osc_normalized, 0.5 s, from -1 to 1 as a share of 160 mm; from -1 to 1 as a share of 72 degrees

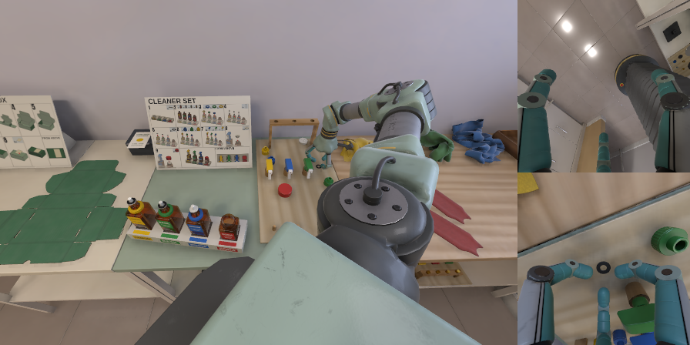R 250 -725 34, 0 0 -100, 18 98 0, 34, tips 0 -25 132, 22 13 132, -22 12 132. L 304 428 349, 0 0 -100, 50 -87 0, 142, tips 0 82 147, 71 -41 147, -71 -41 147. Base. Head -52 47. Camera 72 -63 659, 42 -53 -74, -79 -61 0

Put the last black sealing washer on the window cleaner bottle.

[0.001, 0.002, -0.092, 0.001, 0.003, 0.002, 0.52, 0.000, 0.000, 0.000, 0.000, 0.000, 0.000, 0.000, 0.000, 0.000, 0.002, 0.000, -0.001, 0.000, 0.000, 0.000, -1.00, 0.000, 0.000, 0.000, 0.000, 0.000, 0.000, 0.000, 0.000, 0.000, 0.000, 0.000, 0.000, 0.000, 0.000]
